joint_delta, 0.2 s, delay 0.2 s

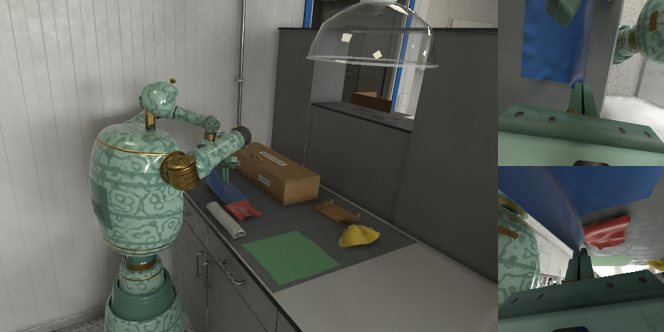R joints 113 -5 -117 74 -108 138 -55, 409 -50 1015, -37 -53 -76, 91 -36 -19, 2. L joints 119 38 -117 92 -79 94 -91, 467 175 1023, -30 -24 -92, -93 29 23, 2. Torso joints 317. Base. Camera -532 -1219 1644, 64 69 -34, 74 -67 5

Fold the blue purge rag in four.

R491483464440493492448498 L475462502430498500470499 B500500500
